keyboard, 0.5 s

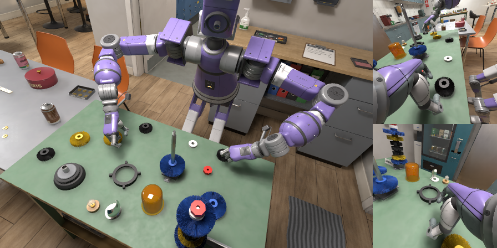R -223 702 585, 38 92 -8, -20 -1 -98, 29, tips 16 16 107, 16 78 108, 6 43 74, -10 40 66. L 258 725 554, -5 92 40, 99 0 13, 29, tips 16 -16 107, 16 -78 108, 6 -43 74, -10 -40 66. Base. Camera 776, 5 70 71, 100 -8 0

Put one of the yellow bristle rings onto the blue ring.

R> a109 f10 w34 e5
